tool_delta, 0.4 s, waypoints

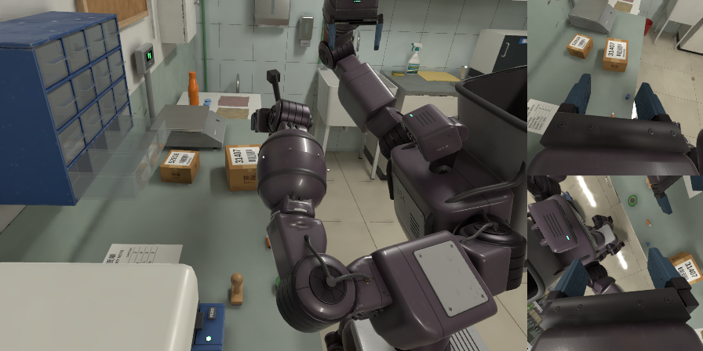R 223 146 893, -4 90 -43, -95 9 28, 94. L 30 334 831, -20 42 89, 98 8 18, 70. Camera 733, 2 50 86, 100 -4 0

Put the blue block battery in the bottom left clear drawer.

R500500500 L451511586487488505500
